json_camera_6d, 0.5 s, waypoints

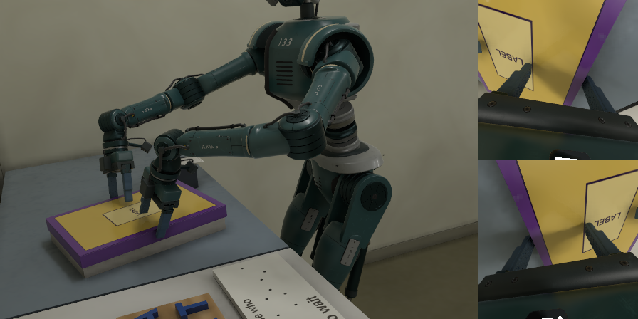R -316 104 1468, 12 99 -7, 56 -13 -82, 86. L -207 145 1307, -27 85 45, 51 52 -68, 86. Base. Camera 1385, -9 -95 -29
{"right": {"position": [-0.316, 0.104, 1.468], "rotation": [0.819, -0.059, 0.571, 0.561, -0.126, -0.818], "gripper": 0.086}, "left": {"position": [-0.207, 0.145, 1.307], "rotation": [0.813, -0.045, 0.580, 0.513, 0.525, -0.679], "gripper": 0.086}, "base": [0.000, 0.000, 0.000]}

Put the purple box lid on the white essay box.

{"right": {"position": [-0.311, 0.110, 1.465], "rotation": [0.818, -0.045, 0.573, 0.560, -0.164, -0.812], "gripper": 0.085}, "left": {"position": [-0.209, 0.145, 1.314], "rotation": [0.815, -0.029, 0.579, 0.506, 0.524, -0.685], "gripper": 0.085}, "base": [0.000, 0.000, 0.000]}
